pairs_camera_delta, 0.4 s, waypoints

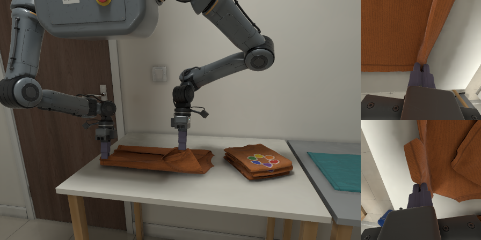R 8 106 938, -2 100 1, 16 -1 99, 2. L -329 158 1041, -2 100 1, -16 1 -99, 4. Base. Camera 467, -2 -96 -26

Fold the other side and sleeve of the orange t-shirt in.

R: position x=+7 y=-14 z=+34 rotation rx=-4.2 ry=-0.1 rz=+0.8 grip=+1 | L: position x=+1 y=-6 z=+12 rotation rx=-4.1 ry=-0.2 rz=+0.9 grip=-2 | base forward=+0 left=+0 turn_left=+0.0
